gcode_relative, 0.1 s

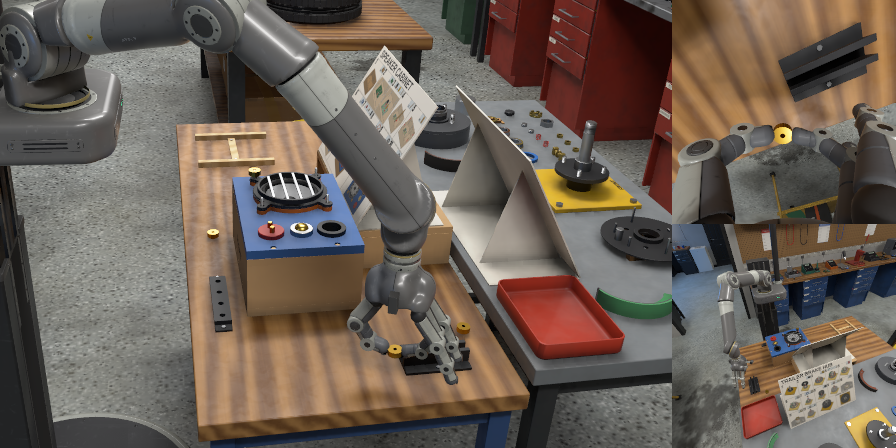R 618 -328 861, 3 -1 -100, 91 -41 3, 19, tips 0 -24 157, 30 98 176, 0 19 159, -30 98 176. Base. Camera 296 -1406 1694, 17 87 -47, 99 -17 5

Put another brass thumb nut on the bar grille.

G91 G1 X0.0 Y0.0 Z0.0 A0.0 B0.0 C0.0 S4.6
M100 (base) -14.7 0.0 0.0
